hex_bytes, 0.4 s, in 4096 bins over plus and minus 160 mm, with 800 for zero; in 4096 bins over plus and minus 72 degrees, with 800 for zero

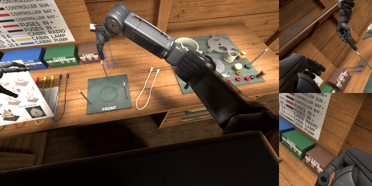R -184 379 463, -36 92 -17, -44 -1 90, 7, tips 13 25 104, 13 52 105, 5 37 56, -8 34 50, -18 34 45. L -410 344 241, 16 91 39, -33 42 -84, 81, tips 13 10 103, 18 -89 104, 3 -90 105, -11 -90 102, -24 -88 86. Base. Camera 1444, 0 87 50, 100 0 0

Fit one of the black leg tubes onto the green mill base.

839813813800800800FFF800800800800800800800800800800800800800800800800800800800800800000800800800800800800800800800800800800800800800800800800
